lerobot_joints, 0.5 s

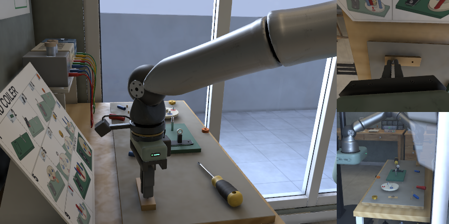R joints -35 63 -62 91 60 66 130, 612 -31 53, 0 1 -100, 12 -99 -1, 8. Torso joints 463. Base. Camera 702 558 429, -20 -92 -32, -98 20 3
{"j1.pos": -34.7, "j2.pos": 63.0, "j3.pos": -62.2, "j4.pos": 90.6, "j5.pos": 60.4, "j6.pos": 65.5, "j7.pos": 130.5, "grip.pos": 7, "t1.pos": 463.2, "forward.pos": 0.0, "left.pos": 0.0, "turn_left.pos": 0.0}

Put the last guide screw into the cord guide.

{"j1.pos": -34.0, "j2.pos": 58.8, "j3.pos": -65.7, "j4.pos": 94.4, "j5.pos": 58.0, "j6.pos": 67.4, "j7.pos": 126.1, "grip.pos": 0, "t1.pos": 463.4, "forward.pos": 0.0, "left.pos": 0.0, "turn_left.pos": 0.0}
